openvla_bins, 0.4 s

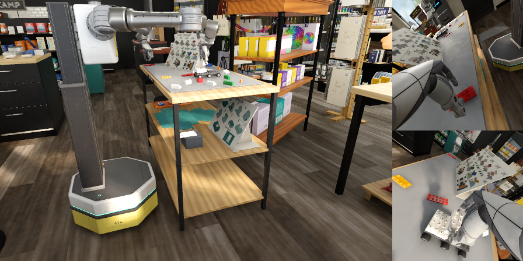R 49 -450 1629, 1 93 38, -29 -36 89, 38, tips 13 13 134, 16 87 135, 7 48 68, -11 46 61. L -426 -618 2214, 2 92 38, -66 -28 70, 20, tips 15 -23 124, 18 -71 122, 7 -47 79, -11 -43 70. Base. Camera 1167, -2 -92 -38

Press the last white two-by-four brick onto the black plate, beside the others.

144 135 135 128 122 125 56 128 128 128 129 128 128 128 128 128 128 128 128 128 128 128 128 128 128 45 129 125 126 128 128 128 127 128 129 128 128 128 128 128 128
